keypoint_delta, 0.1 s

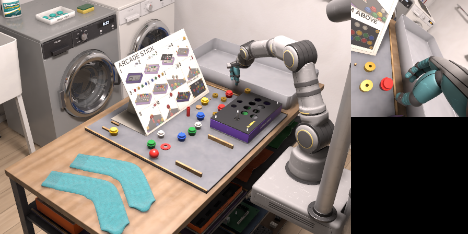R 261 927 1674, 0 100 0, -18 0 98, 36, tips 13 15 104, 18 64 105, 3 64 105. Base. Camera 1023, 0 55 83, 100 -1 0

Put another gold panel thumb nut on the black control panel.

R484505497518500513482499489t500500500i500500500m500500500 B500500500
